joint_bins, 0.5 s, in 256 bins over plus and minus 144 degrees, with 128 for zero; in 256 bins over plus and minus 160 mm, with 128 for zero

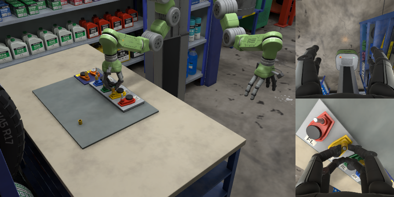R joints 73 -30 70 77 111 158 162, 183 -525 78, 0 0 -100, -55 -84 0, 10, tips 18 -13 146, 18 13 146, -18 6 144, -18 -5 144. L joints -15 43 -6 77 118 150 -136, 601 57 76, 0 0 -100, 0 -100 0, 126, tips 18 74 147, 18 -74 147, -18 -74 147, -18 74 147. Torso joints 751. Base. Camera 1335 -1005 826, -72 42 -55, 51 86 -1

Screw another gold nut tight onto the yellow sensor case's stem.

129 127 133 121 133 122 99 36 128 119 130 128 138 131 128 136 130 128 119 130 128 128 128 128 128 128 128 255 128 128 128 128 128 128 128 128 128 128 128 128 128 128 128 128
